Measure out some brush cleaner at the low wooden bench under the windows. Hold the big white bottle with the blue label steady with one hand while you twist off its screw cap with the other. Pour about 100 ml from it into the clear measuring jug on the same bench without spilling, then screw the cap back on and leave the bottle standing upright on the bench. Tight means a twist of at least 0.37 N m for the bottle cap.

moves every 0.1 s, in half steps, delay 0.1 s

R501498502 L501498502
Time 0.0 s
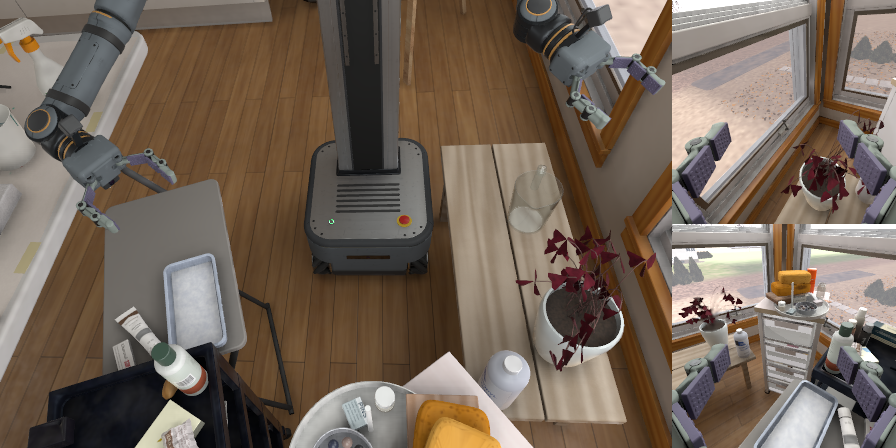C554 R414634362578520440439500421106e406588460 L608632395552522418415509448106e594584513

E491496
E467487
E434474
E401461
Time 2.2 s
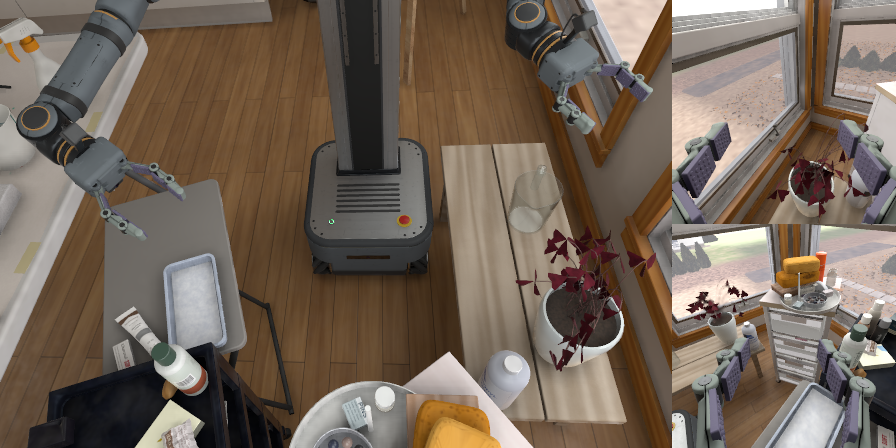C554 R424630353578535449442511419057e410588454 L600633391547516413412506453106e583591514

R590448442542500524500 L427504472487518501500
R592444448541504526500 L427504472489518500500
R593442455541506526500 L426502469491518501500
R594440462538510527500 L426502469491516501500
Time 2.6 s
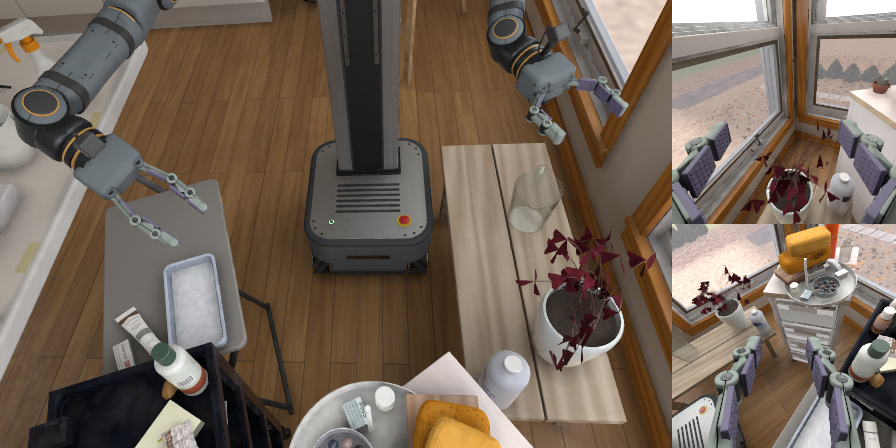C554 R439623343572557460440522423049e420587444 L588634386539510408408503461106e572596512

R598438470538512527500 L426500469491516501500
R599434477538514527500 L428500470493516501500
R600432484536514528500 L429498468493516501500
R600430490536516528500 L429498468495516502500
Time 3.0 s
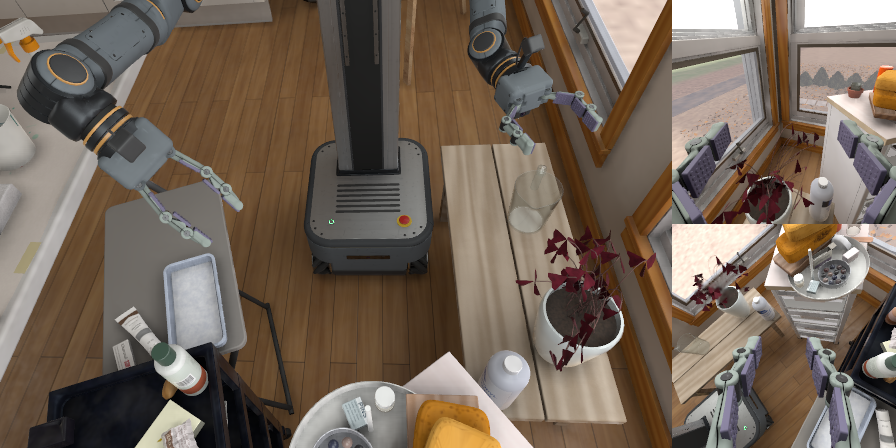C554 R455613338560574470431528433049e434583434 L576634380532506405405502468106e562599509

R601428497535518530500 L429496468496516500500
R595428506531518528500 L430496470496514500500
R590432512528518527500 L436494473496514500500
R574442514523514523500 L447496477
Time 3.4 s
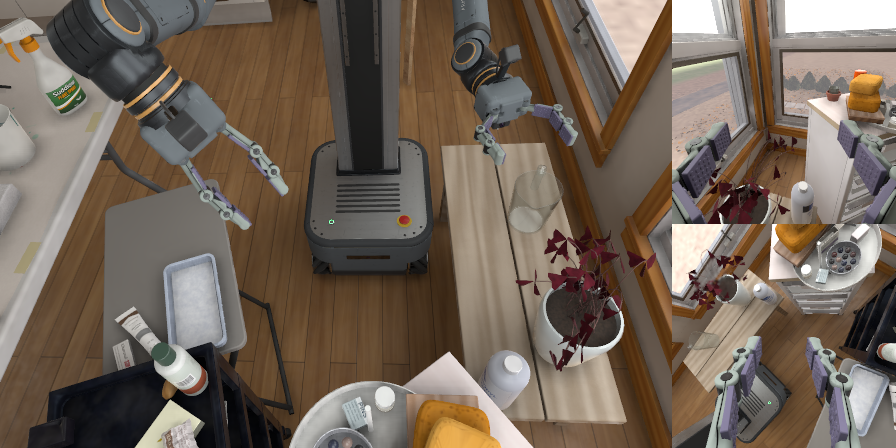C554 R472602337544588481421528446049e449574425 L564634375524503403403501476106e553601505

R555454514519512517500 L459494483497510501500
R533470510511506511500 L475496492
hold
R505494504 L496498500
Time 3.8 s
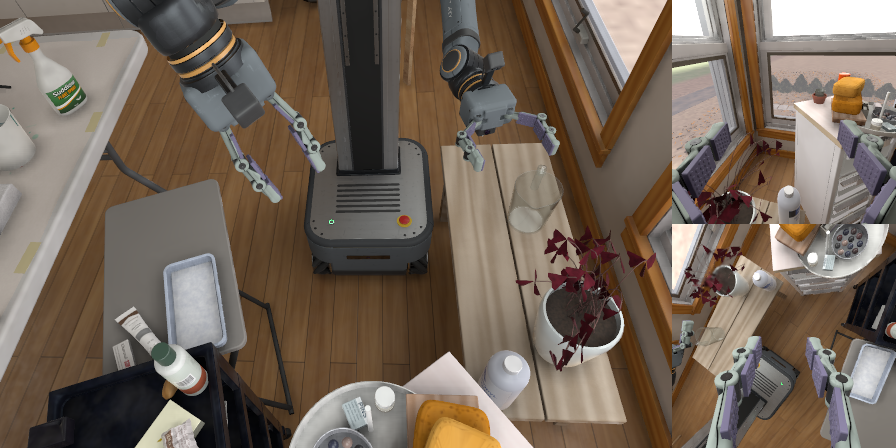C554 R480595339534593487415525454049e457569423 L558633372520502402402500480106e550601503

hold
hold
hold
hold
hold
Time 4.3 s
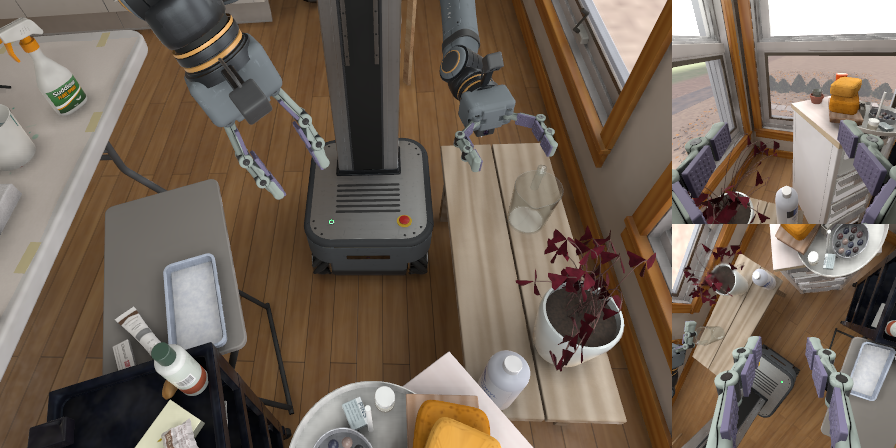C554 R481594339534593487415525453049e457569423 L558633372519502402402500481106e551602503

R498496504 L498496504
R498496506
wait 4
R499500502 L499500502
R499508502e499506497 L499506502e499510497
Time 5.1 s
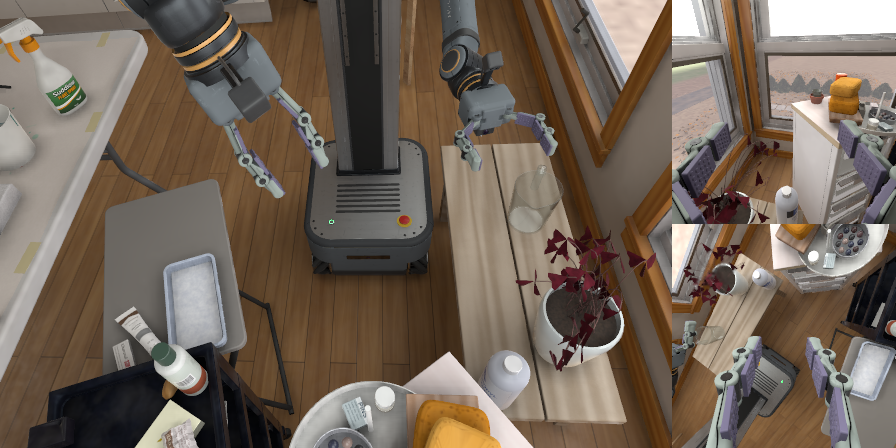C554 R481594339534593487415525453049e457569423 L558633372519502402402500481106e551601504

R499518502e499518497 L501518503e499522497
R501532503e499532497 L501532503e499536497
R501544503e499542497 L499544502e499546497
R501556503e498550499 L499556502e500552496
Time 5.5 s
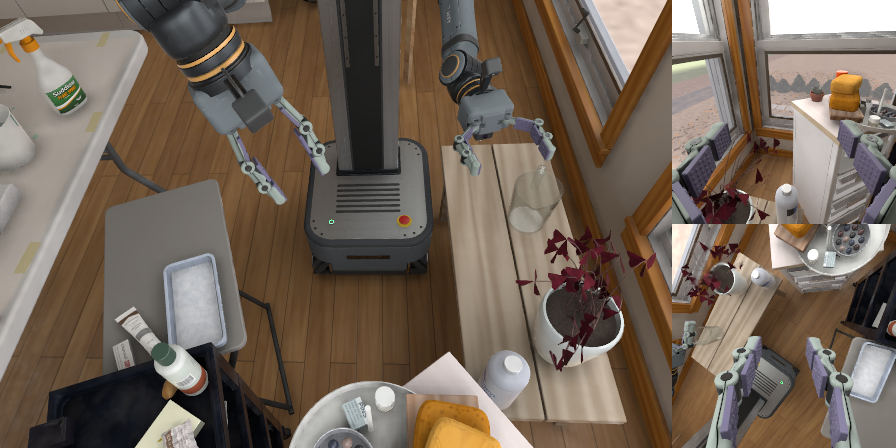C554 R481599339534593487415525453049e457574423 L558638372519502402402500481106e551606504

R498564504e497554501 L499564502e499556491
R498560504e498554499 L499562502e500556494
R499556502e498552499 L499556502e500556496
R499552502e499552497 L499552502e499556497
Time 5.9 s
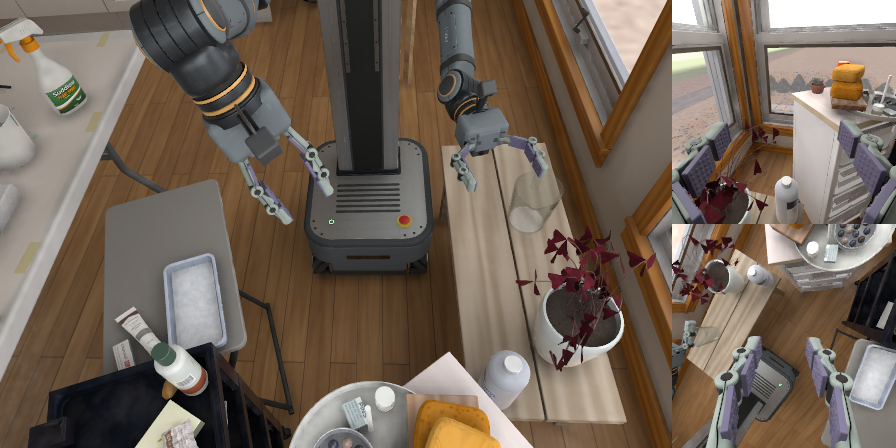C554 R481610339534593487415525454049e457583423 L558648372519502402402500481106e551615503

R499552502e499552497 L499552502e499556497
R499550502e499552497 L499552502e499556497
R499552502e499552497 L499552502e499556497
R499552502e499552497 L499554502e499556497
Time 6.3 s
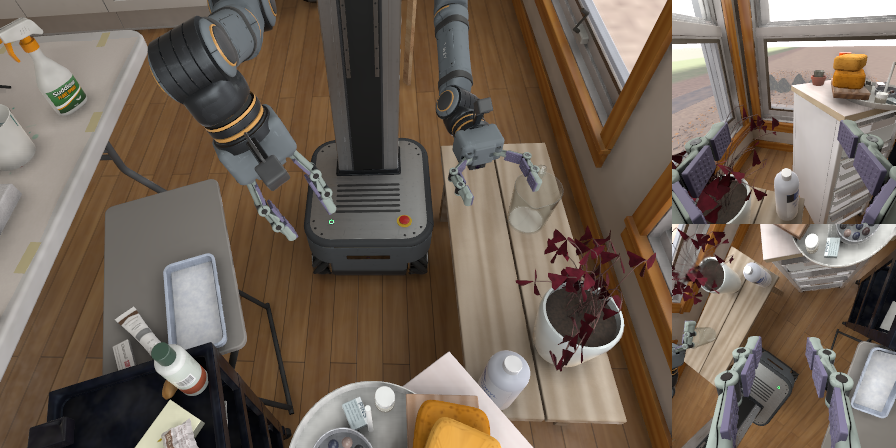C554 R481618339534593487415525453049e457592423 L558657372519502402402500481106e551624503

R498552504e499552497 L499552502e499556497
R498552504e499552497 L499554502e499556497
R498554504e499552497 L499552502e499556497
R501552503e499550497 L499550502e499556497
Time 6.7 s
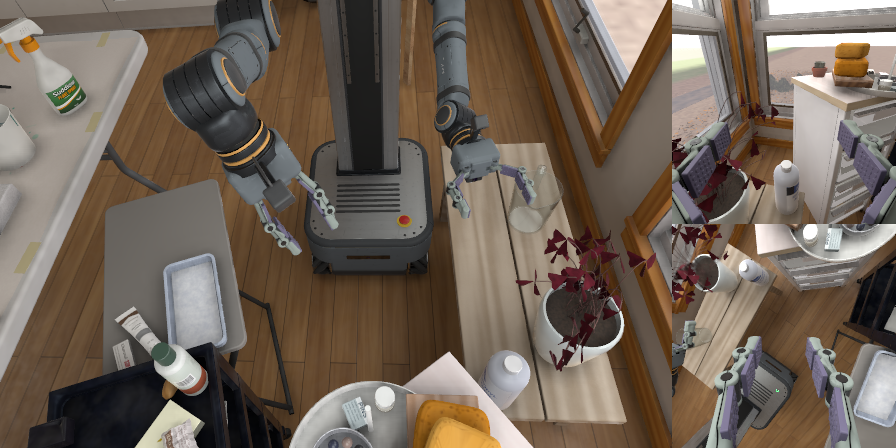C554 R481628339534593487415525453049e457601423 L558666372519502402402500481106e551633503

R501550503e499550497 L499550502e499554497
R501548503e499550497 L499550502e499554497
R499550502e499550497 L501552503e499554497
R499552502e499550497 L501552503e501554498
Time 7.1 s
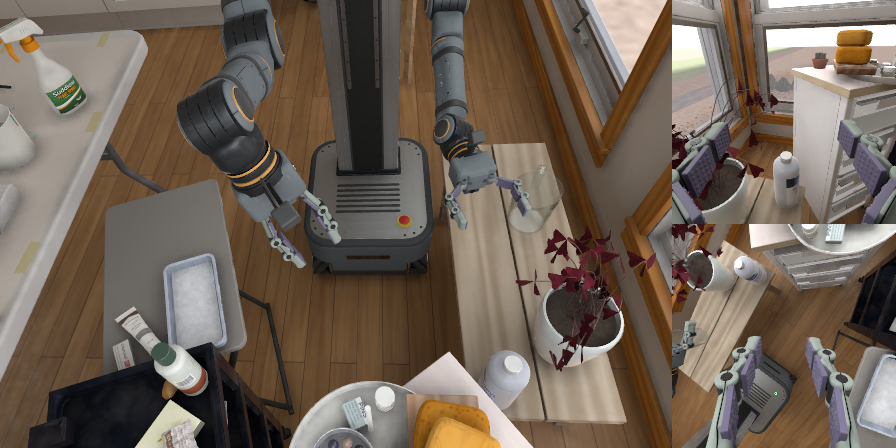C554 R481636339534593487415525453049e457610423 L558675372519502402402500481106e551642503

R499552502e499550497 L499552502e499554497
R499550502e499550497 L499550502e499554497
R499548502e499550497 L499548502e498554499
R499540502e500548496 L499540502e499554502
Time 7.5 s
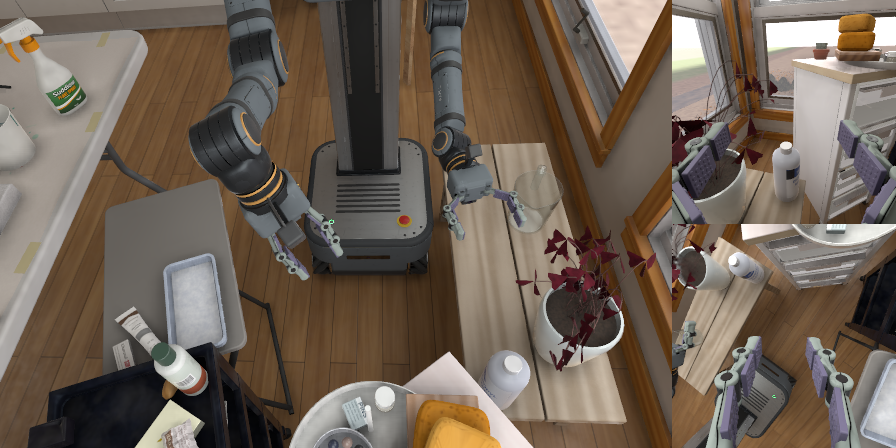C554 R481645339534593487415525453049e457619423 L558684372519502402402500481106e551651503

R499530502e500538496 L499532502e499546502
R499518502
hold
hold
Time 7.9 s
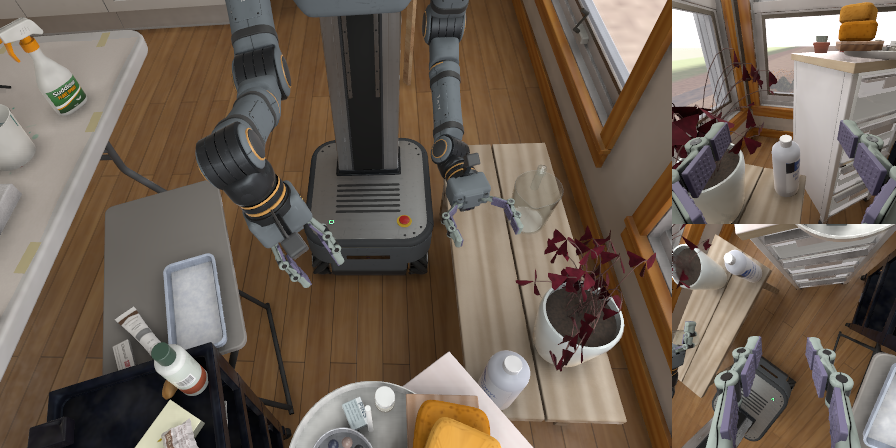C554 R481649339534593487415525453049e457624423 L558688372519502402402500481106e551656504

R500500504
hold
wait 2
R499500502 L499500502
R499506502e499504497 L499506502e499508497
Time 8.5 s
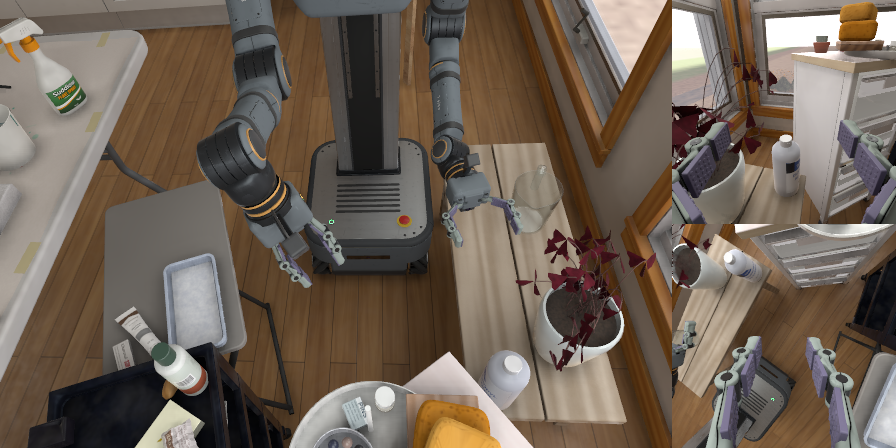C554 R481649339534593487415525453049e457624423 L558688372519502402402500481106e551656504

R499516502e499514497 L499516502e499520497
R499528502e499528497 L500528500e499532497
R499540502e499540497 L500542500e499544497
R499552502e498550499 L500552500e500552496
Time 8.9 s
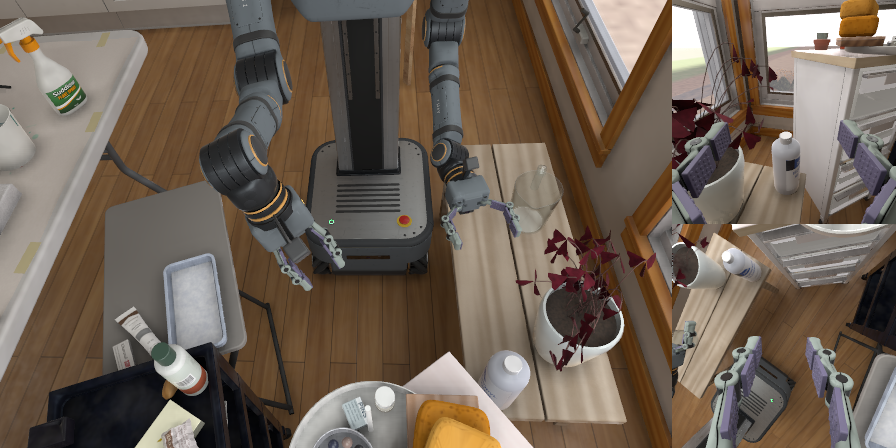C554 R481653339534593487415525453049e457628423 L558692372519502402402500481106e551660503

R499564502e497556501 L499564502e500556494
R499562502e498556499 L499562502e500556496
R499560502e498554499 L499560502e500556496
R499552502e499552497 L499552502e501554498
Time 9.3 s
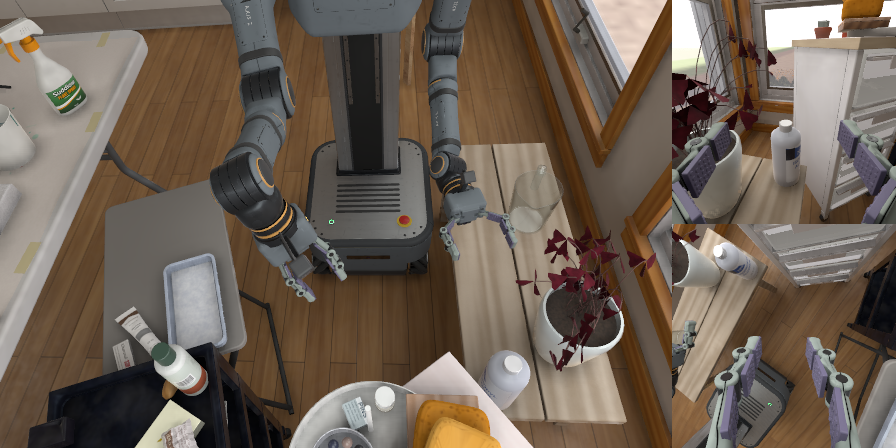C554 R481664339534593487415525453049e457638423 L558703372519502402402500481106e551670503

R499552502e499552497 L501552503e501554498
R499552502e499552497 L501554503e501554498
R499550502e499552497 L499552502e499554497
R499552502e499552497 L499554502e499554497
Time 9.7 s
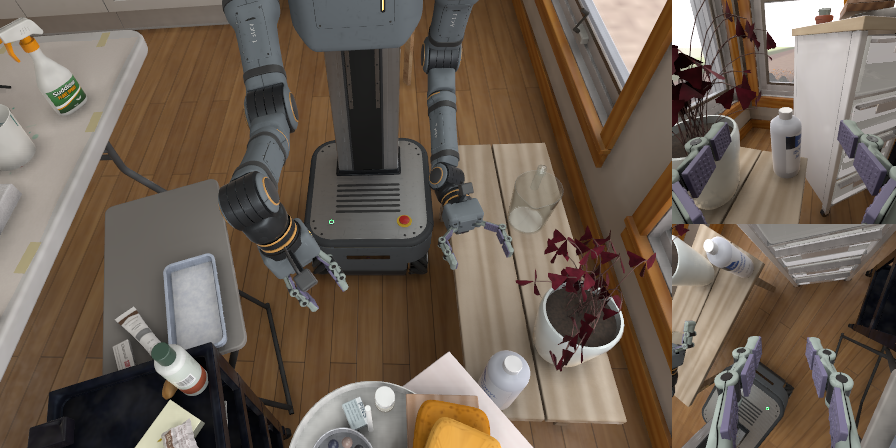C554 R481673339534593487415525453049e457647423 L558712372519502402402500481106e551678503

R499550502e499552497 L499550502e499554497
R499552502e499552497 L499552502e499554497
R501550503e499552497 L499550502e499554497
R501552503e499552497 L499552502e499554497
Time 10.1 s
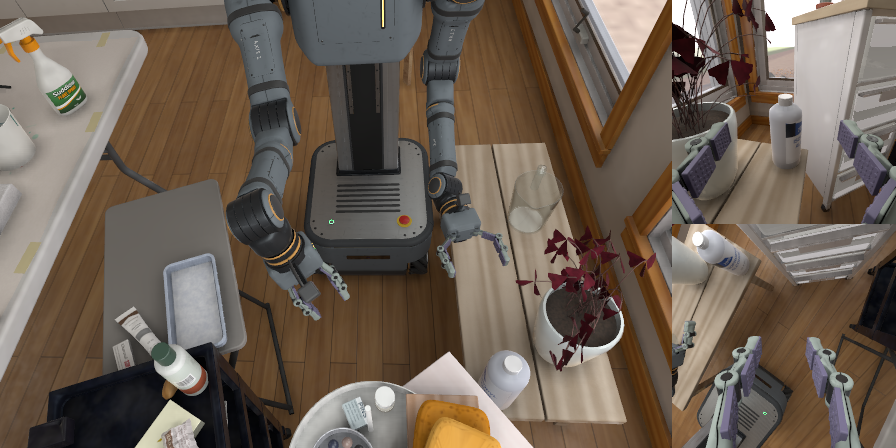C554 R481682339534593487415525453049e457655423 L558720372519502402402500481106e551687503

R501552503e499552497 L500552500e499554497
R499552502e499552497 L500552500e499554497
R499550502e499550497 L500550500e499554497
R499550502e499550497 L499550502e499554497
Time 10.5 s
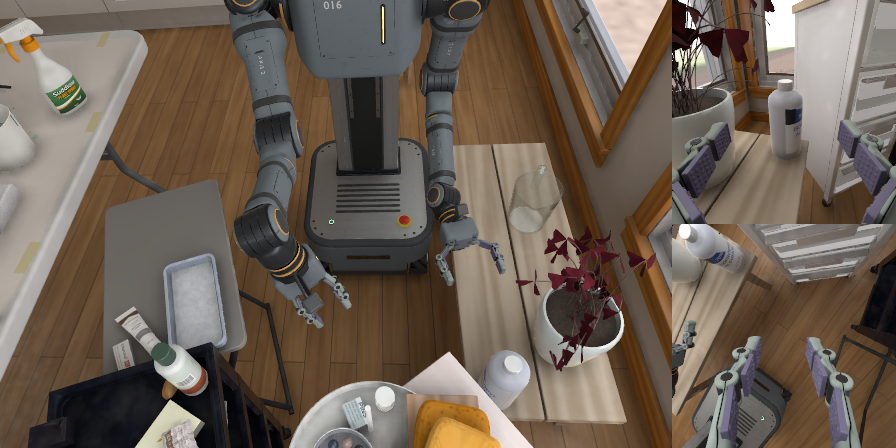C554 R481691339534593487415525453049e457664423 L558729372519502402402500481106e551696503

R499548502e499550497 L499548502e498554499
R499550502e499552497 L499550502e498554499
R499550502e499552497 L499550502e498554499
R499546502e499550497 L499546502e500554500
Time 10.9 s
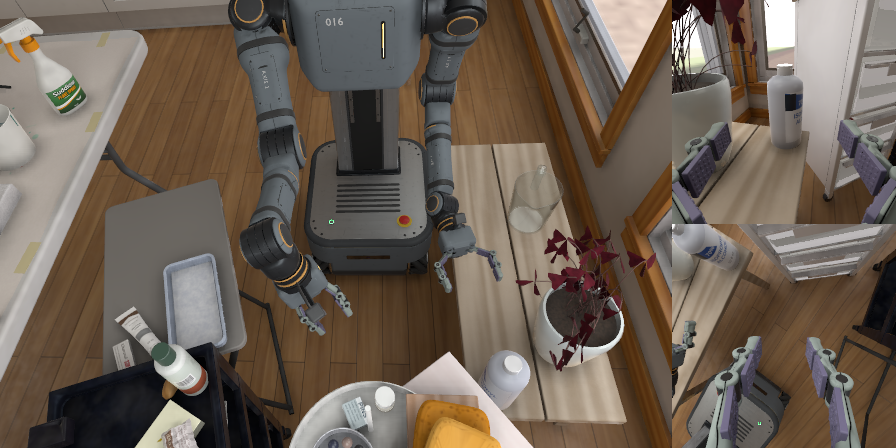C554 R481699339534593487415525453049e457673423 L558738372519502402402500481106e551705503

R499536502e500544496 L500536500e499550502
R499522502e500530496 L500524500e499536502
hold
hold
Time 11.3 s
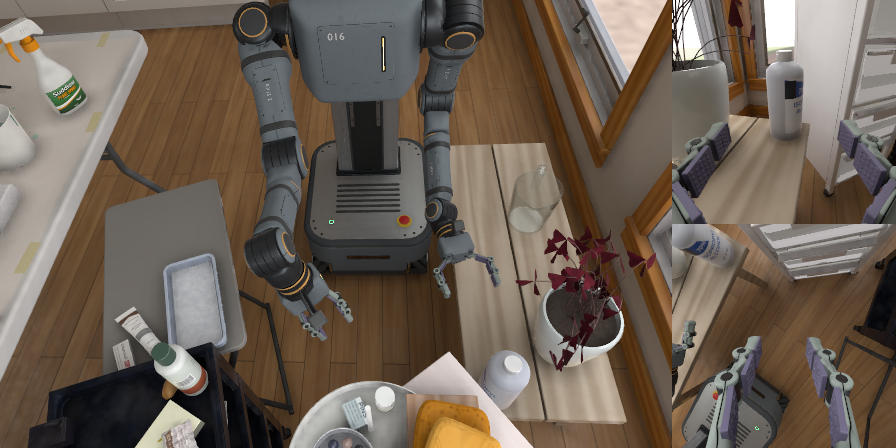C554 R481704339534593487415525453049e457679423 L558743372519502402402500481106e551711503

hold
L502504490500498500500
L503510477
L505518457502496501500
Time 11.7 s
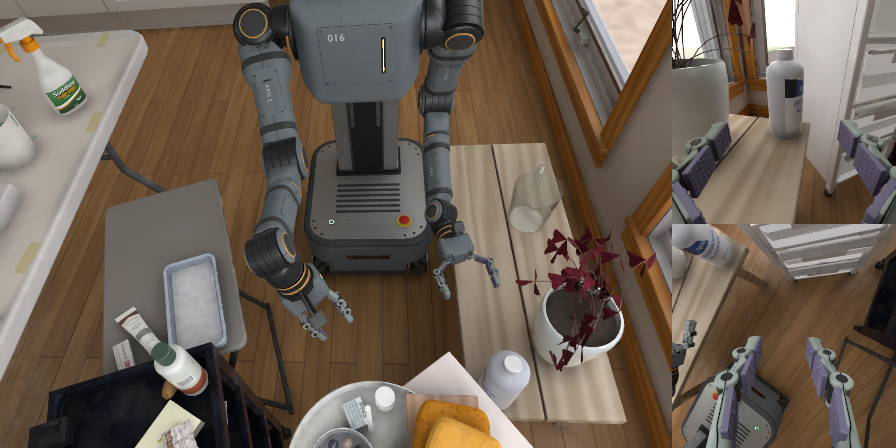C554 R481704339534593487415525453049e457679423 L558744371520502402402500480106e551712502

L507524442502496501500
L508526430504494502500
L509528421506494500500
L512528416506492500500
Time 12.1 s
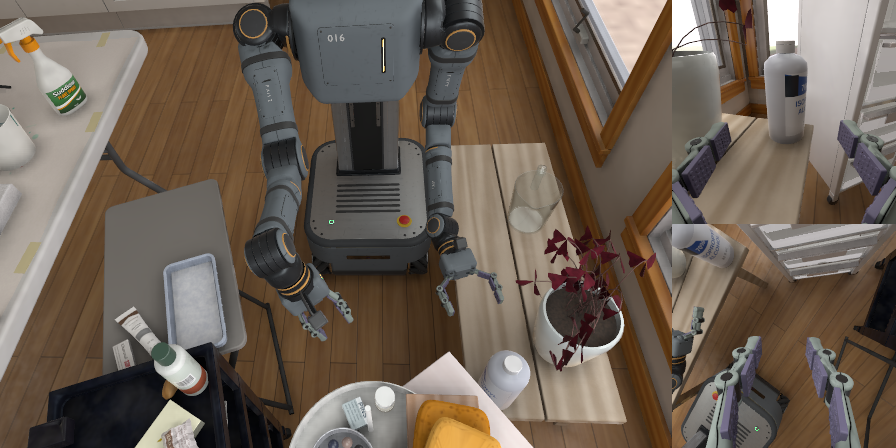C554 R481704339534593487415525453049e457679423 L559748360523503403403499477106e551714490

L512528414508492501500
L513524419508492501500
L512522425508492501500
L510516439508494501500
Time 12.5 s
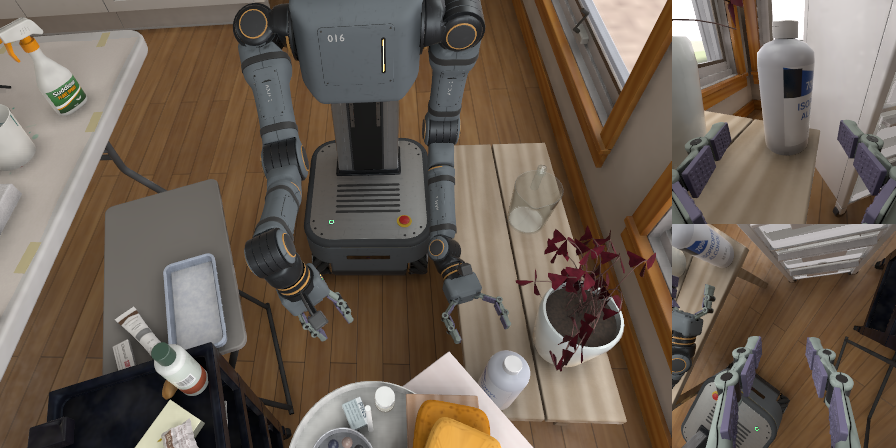C554 R481704339534593487415525453049e457679423 L562752346527507404404500473106e551715475

L507512453506494502500
L504506471
L501502487504498502500
hold
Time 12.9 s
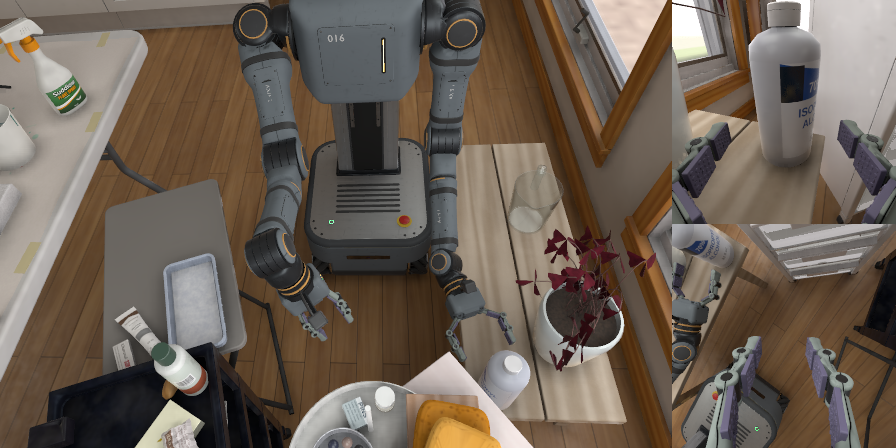C554 R481704339534593487415525453049e457679423 L563754340529509405404500470106e551714467

hold
hold
hold
L506504481
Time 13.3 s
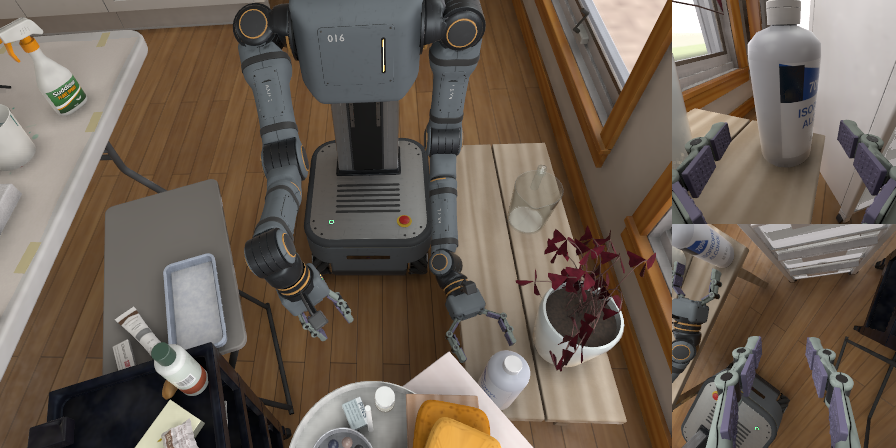C554 R481704339534593487415525453049e457679423 L563754340529510405404500470106e551714468

L511512459
L517514440
L520516432
L521512435
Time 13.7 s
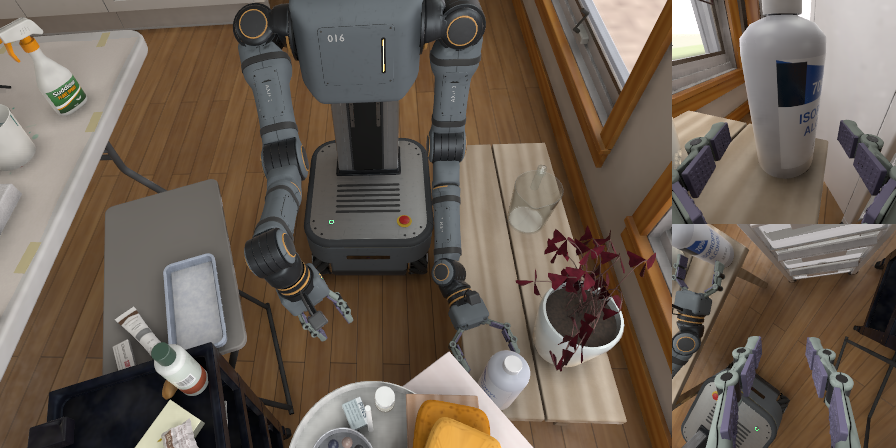C554 R481704339534593487415525454049e457679423 L565757331529509405404500470106e552711457

L518508442
L514504456
L509500469
hold
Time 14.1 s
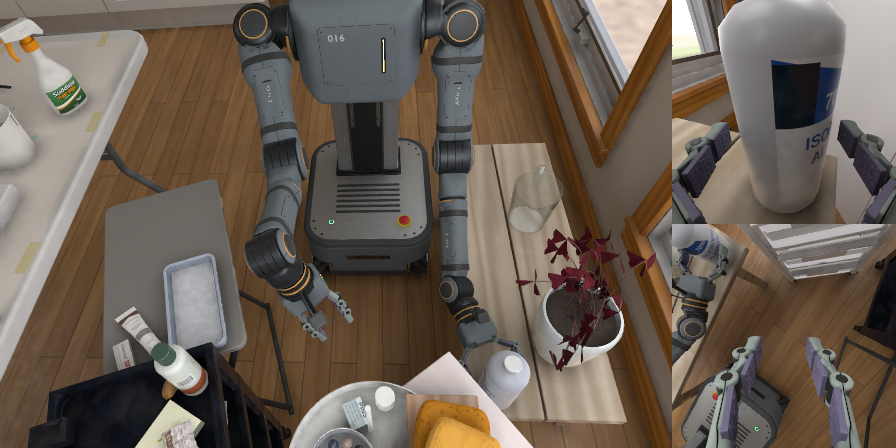C554 R481704339534593487415525453049e457679423 L567758323529509405404500470106e553706444

hold
hold
L500498500501500498462
hold
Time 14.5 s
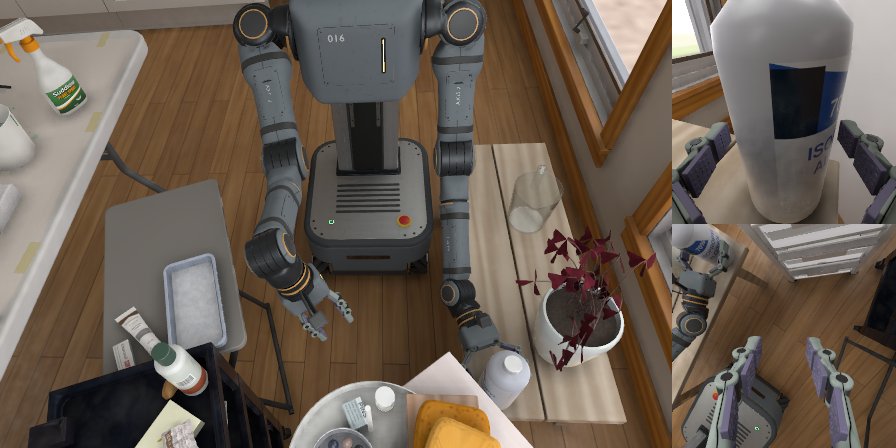C554 R481704339534593487415525453049e457679423 L568758322529510405404500470106e553705443

hold
hold
hold
hold
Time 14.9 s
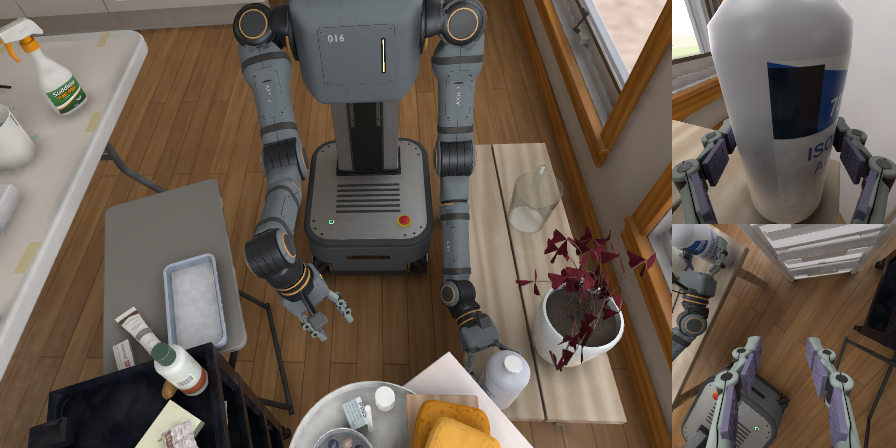C554 R481704339534593487415525453049e457679423 L568758322529510405404501470080e553705442

hold
hold
hold
hold
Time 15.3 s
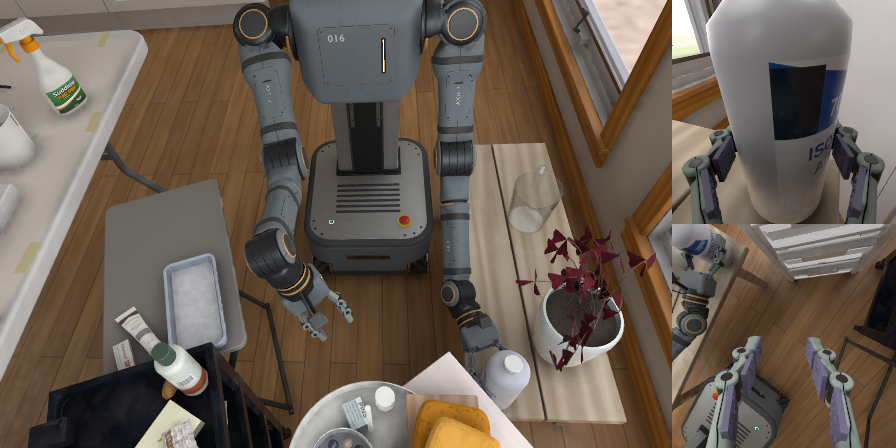C554 R481704339534593487415525453049e457679423 L568758322529510405404500470080e553705442

L501486503
L500474504499500502500
L501458503
L501444503
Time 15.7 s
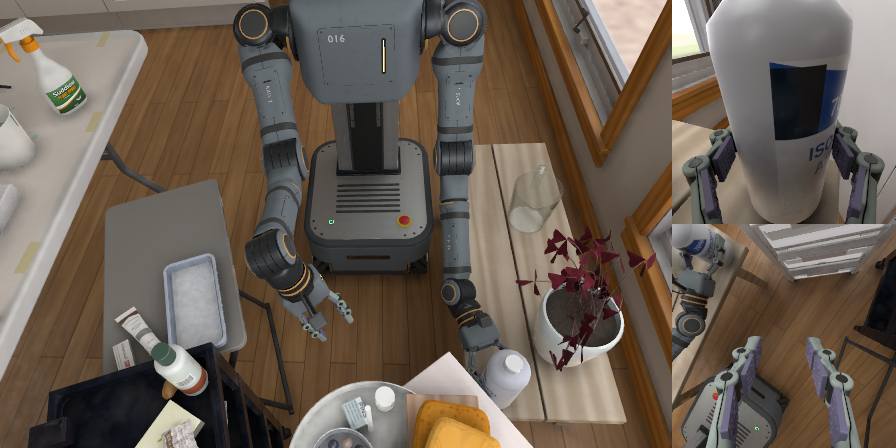C554 R481704339534593487415525454049e457679423 L568756322529511405404500470079e553707446

L499442502
L499450502
L499464502
hold
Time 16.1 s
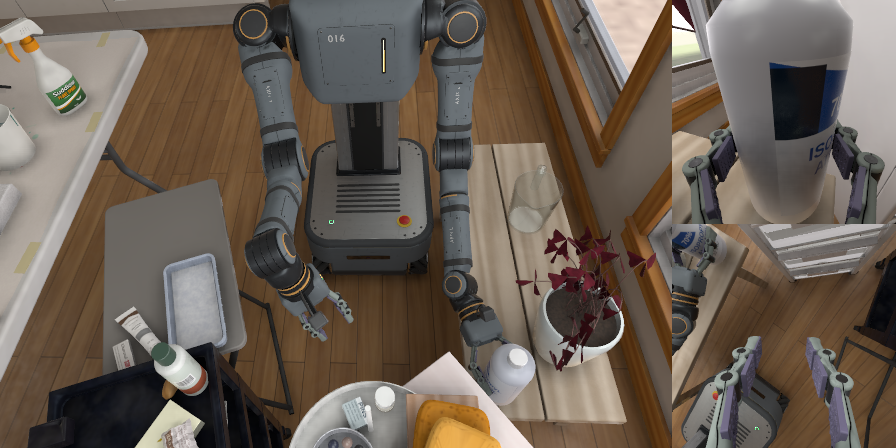C554 R481704339534593487415525453049e457679423 L568749322529511405404499470079e554709451

L499488502
hold
hold
hold
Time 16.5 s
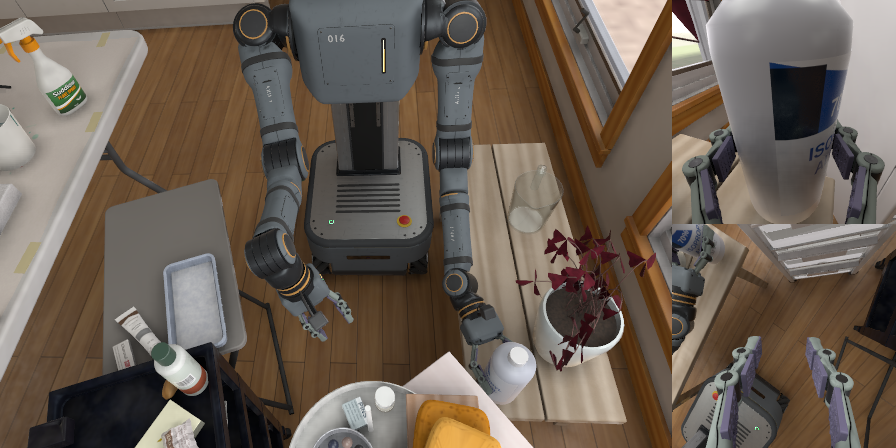C554 R481704339534593487415525453049e457679423 L568748322529510405404500470079e554709451

hold
hold
L497492501
hold
hold
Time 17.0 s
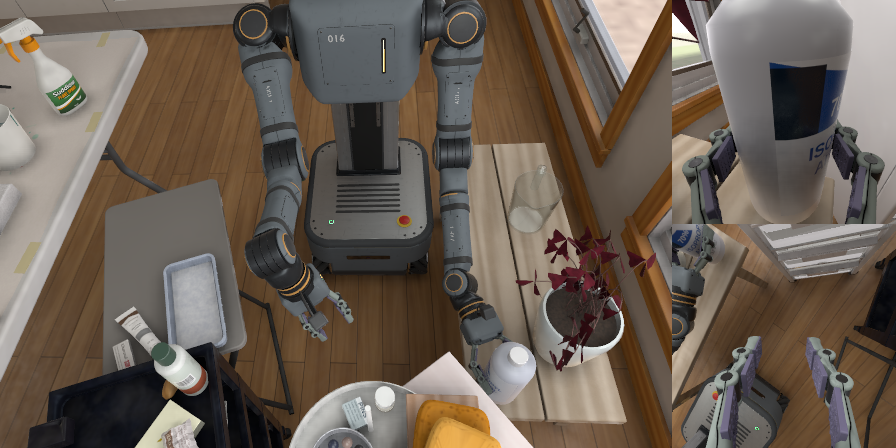C554 R481704339534593487415525453049e457679423 L568748322529510405404499470079e554709451

hold
L489492506501506498500
L475490509504514495500
L454486517505524493500
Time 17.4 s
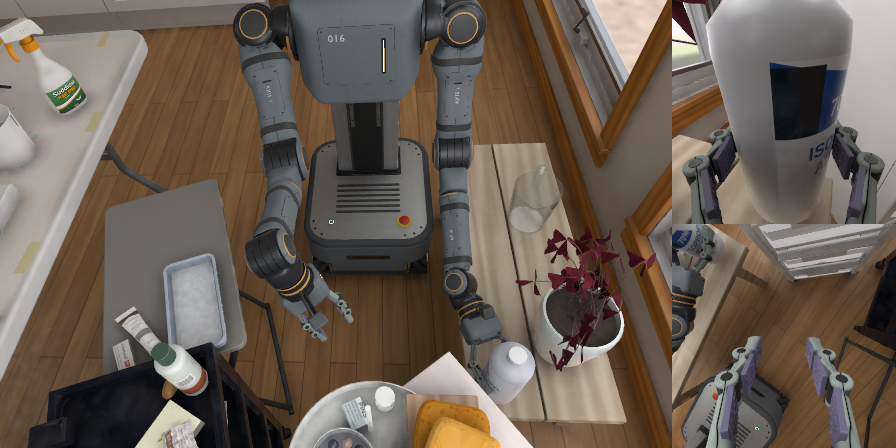C554 R481704339534593487415525453049e457679423 L566748323527511404404501473079e554710452

L438482524508532492500
L424480531508538491500
L415480536509544489500
L409482540508546486500
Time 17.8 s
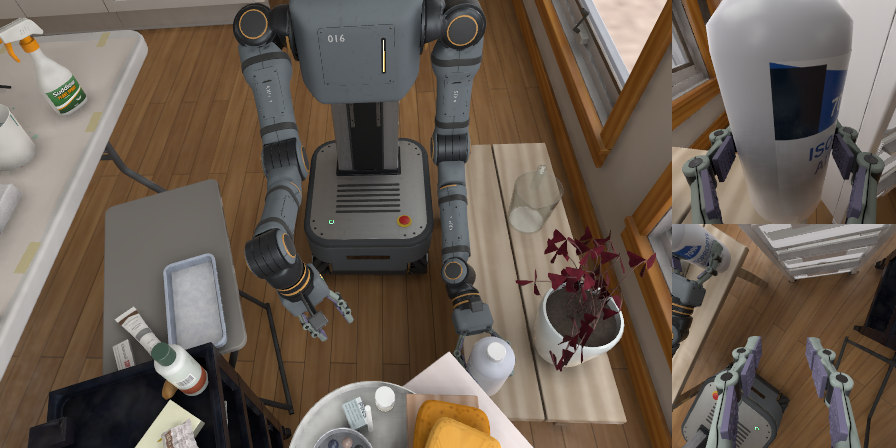C554 R481704339534593487415525453049e457679423 L555746327508515402400506492079e554713461

L407484541507548488500
L406486536505548487500
L404490531505548487500
L403492524503548488500
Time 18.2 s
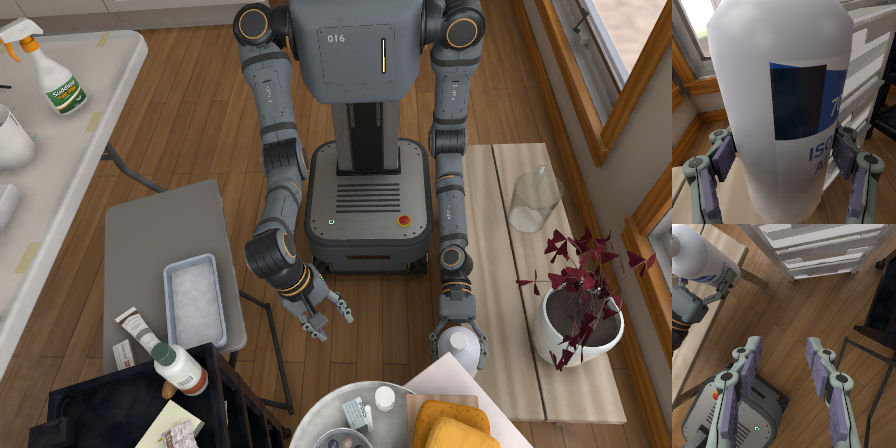C554 R481704339534593487415525453049e457679423 L540745333484520403403514519079e553714467

L401494514503550488500
L400498506503550488500
L400500499501550487500
L400502495501548487500
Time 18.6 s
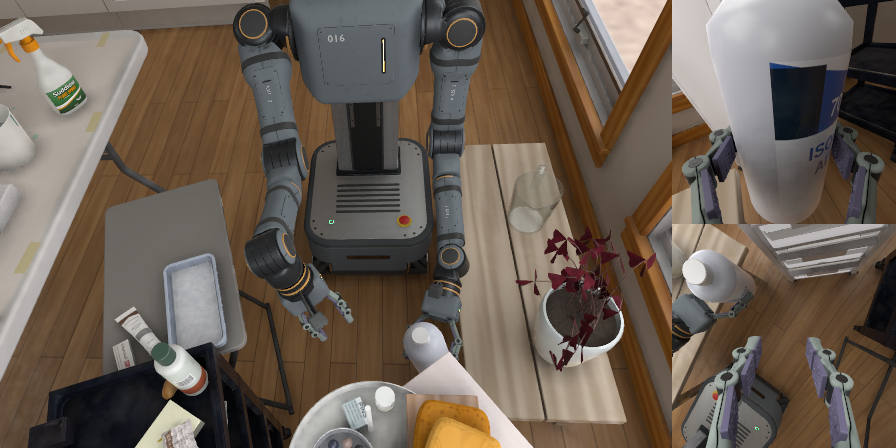C554 R481704339534593487415525454049e457679423 L524745334460523411413520545079e551713464

L401500493500548489500
L400500490501548487500
L402500491499550487500
L408500492498548488500
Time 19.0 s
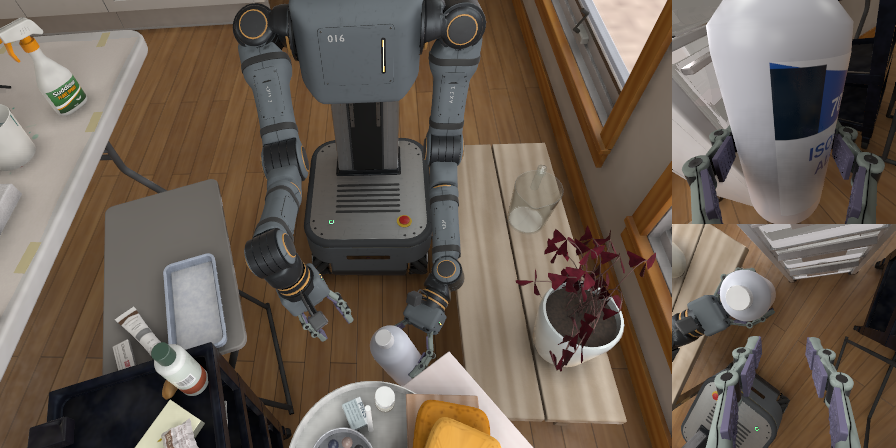C554 R481704339534593487415525454049e457679423 L508746332439526425430526566079e548710453

L415498495498544488500
L432496497499534491500
L448494500499526493500
L469494502500516496500
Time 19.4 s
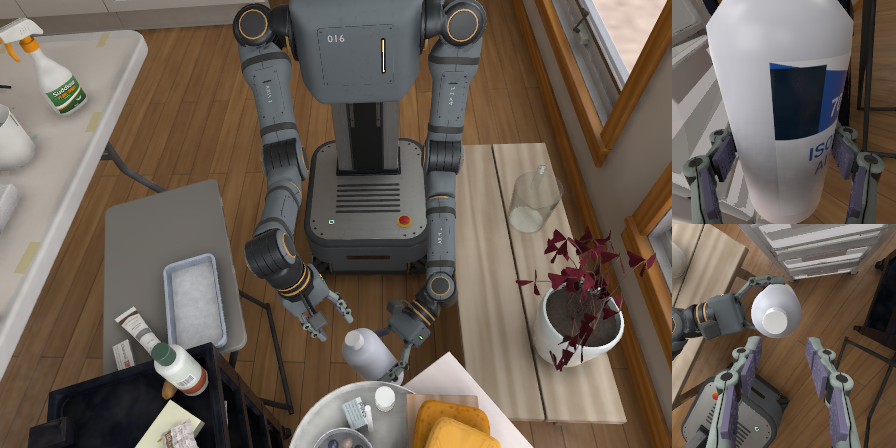C554 R481704339534593487415525454049e457679423 L496747331426530439447530579079e546705443

hold
hold
L497496503500502500500
hold
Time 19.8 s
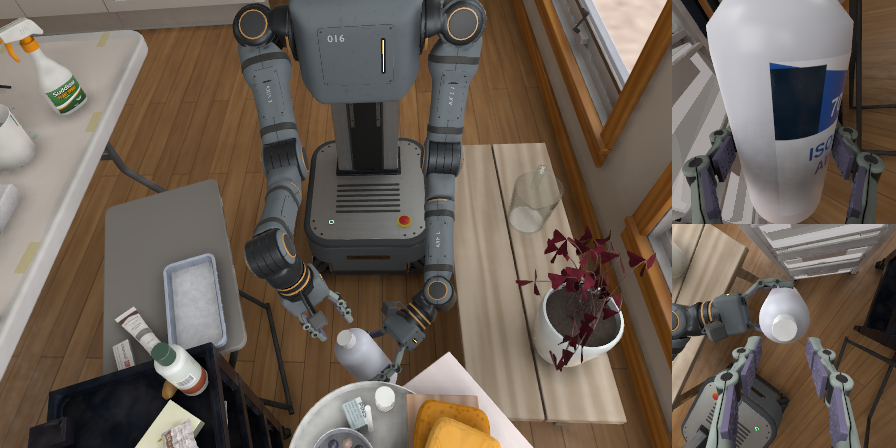C554 R481704339534593487415525453049e457679423 L494747331424530442450530581079e545704441

hold
hold
R504510500500502500500
R510522498501504498500
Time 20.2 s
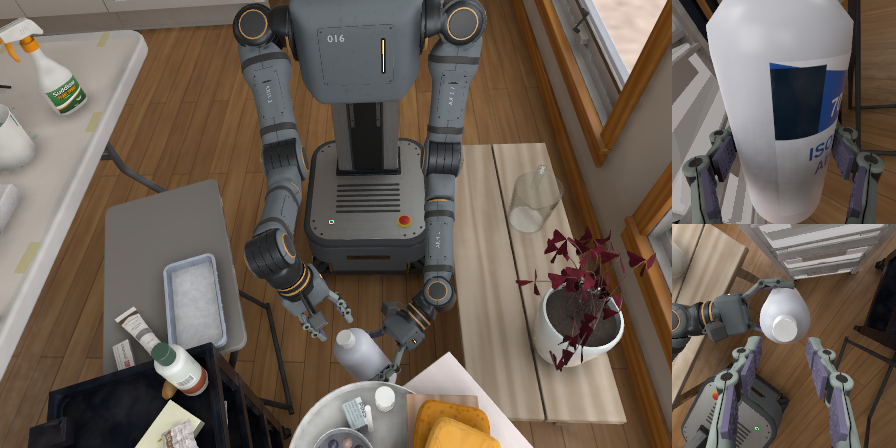C554 R481705339534593487415525454049e457679423 L493747331424530442450530581079e545704441

R515536495
R516542494501504498500
R515542495
R513536495
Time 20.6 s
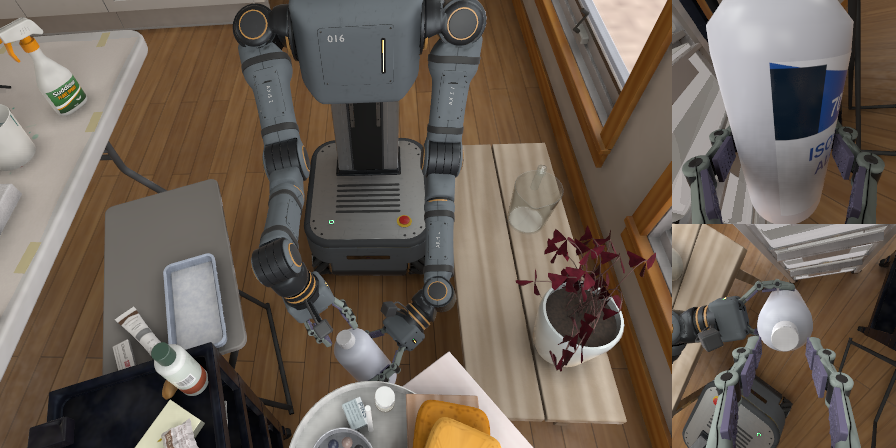C554 R483711338535593487414526456049e458680424 L493747331424530442450530581079e545704441

R512528498
R509520499
R506512500
R504506502
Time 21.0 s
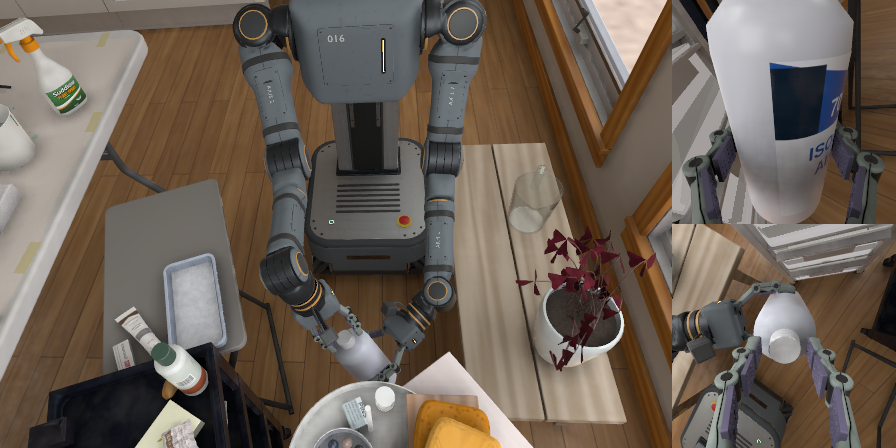C554 R485716337535593487414526456049e458680424 L493747331424530442450530581079e545704441

hold
hold
R499498502500500500472
hold
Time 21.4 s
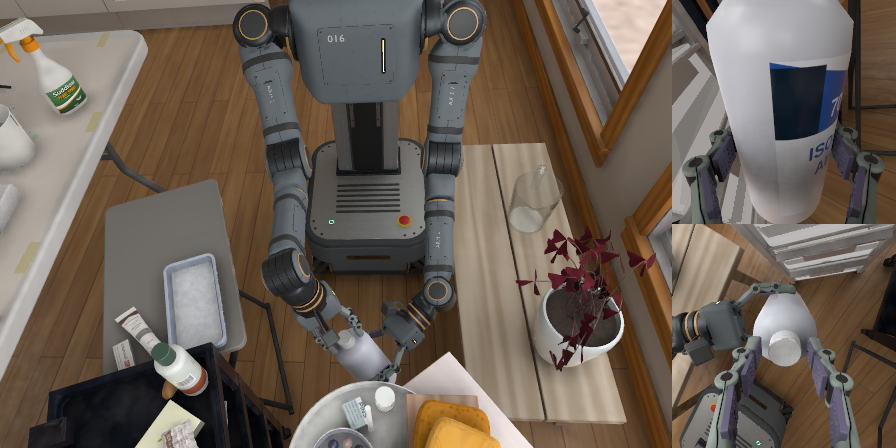C554 R485716337535593487414526456048e459681424 L493747331424530442450530581079e545704441

hold
hold
hold
hold
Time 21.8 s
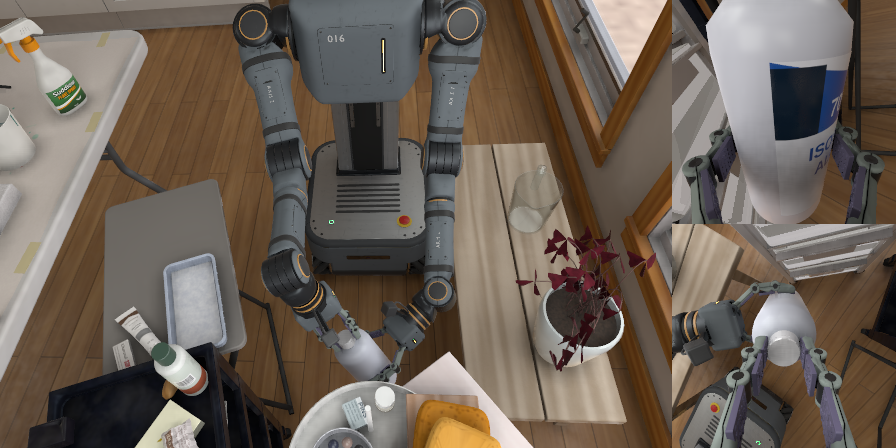C554 R485716337535593487414526456034e458680424 L493747331424530442450530581079e546704441

R501498503497498501500
R501498503493486501500
R501498503487468505500
R499496502479442509500
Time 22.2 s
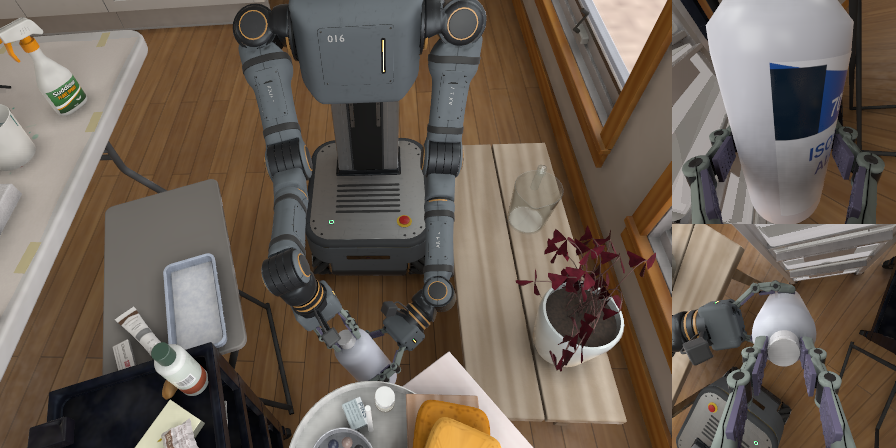C554 R485716337535593487416524451033e459681424 L493747331425529441449531580079e545704442

R499496502469416511500
R499496502461394514500
R499496502454380517500 L501494503503506499500
R501496503451372518500
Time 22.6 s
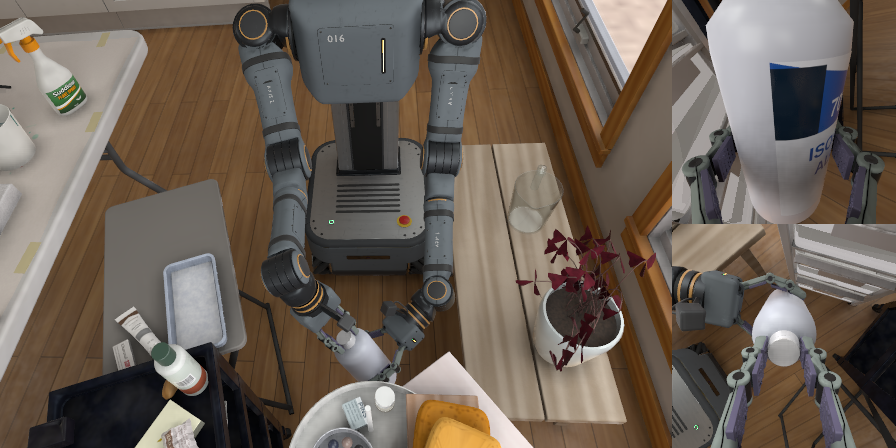C554 R485716337534593487453506412033e459680424 L493747331424530442450530581079e545704441

R501496503449370518500
R499496502449368518500
R499496502449368518500 L499496502500498500500
R499496502449368518500 L499496502
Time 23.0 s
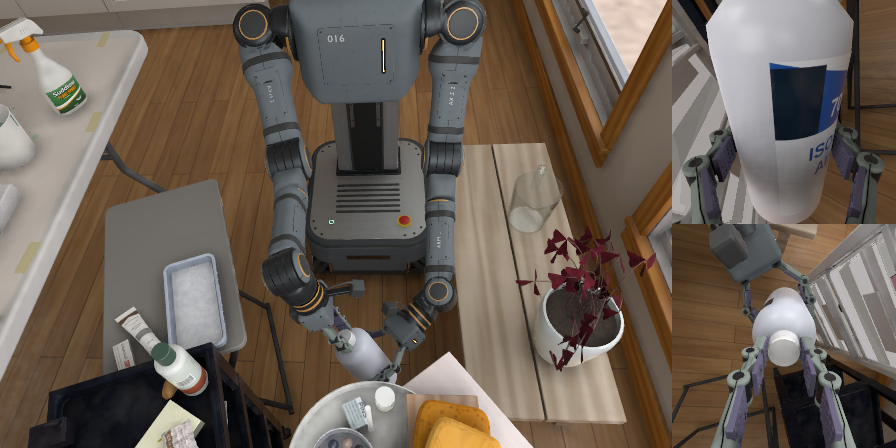C554 R485716337534593487526478406034e459680424 L493746331424530443451531581079e546704441

R499496502451368518500
R501496503451368518500
R501496503452368517500
R501496503450368516500
